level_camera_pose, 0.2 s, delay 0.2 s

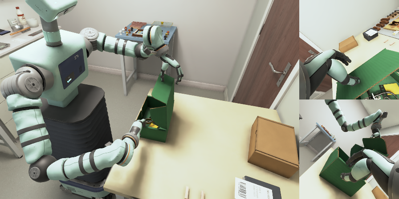R -35 598 516, 23 80 55, 31 -59 74, 29, tips 12 19 105, 18 60 105, 3 61 105. L 94 422 648, -7 97 -25, -97 0 26, 50, tips 13 -8 105, 18 -70 105, 4 -71 105. Base. Camera 677, 1 63 77, 100 -1 0
R491649379523580555531441574029t500500500i500500500m500500500 L524606412493597475403500526050t500500500i500500500m500500500 B500500500

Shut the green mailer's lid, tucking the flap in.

R491650379522581554531441575027i499501500m500495500 L515616415496597474403503525050i500501500m500499500
